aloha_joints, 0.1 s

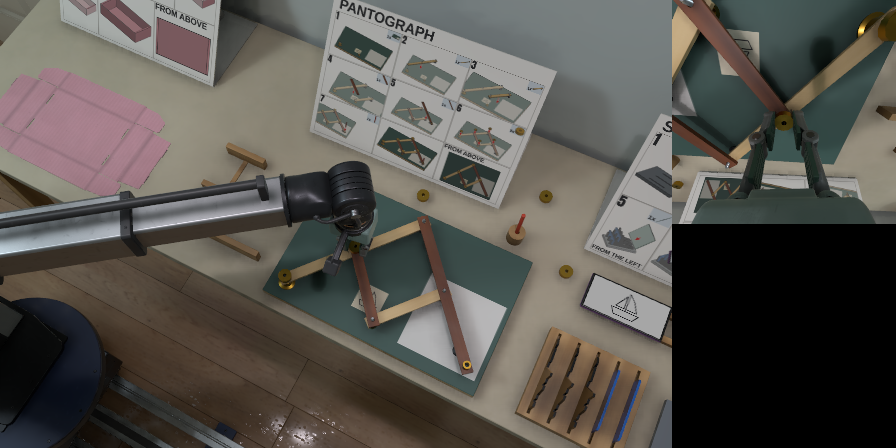R joints -37 90 210 210 0 -90 -61, 757 525 68, 0 0 -100, -99 -13 0, 22. Torso joints 605. Base. Camera 997 123 1239, -23 33 -92, 88 47 -5
[-0.639, 1.572, 0.210, 0.210, -0.001, -1.568, -1.066, 0.23, 0.605, 0.000, 0.000, 0.000]

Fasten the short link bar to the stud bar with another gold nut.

[-0.637, 1.572, 0.210, 0.210, 0.006, -1.572, -0.353, 0.00, 0.605, 0.000, 0.000, 0.000]
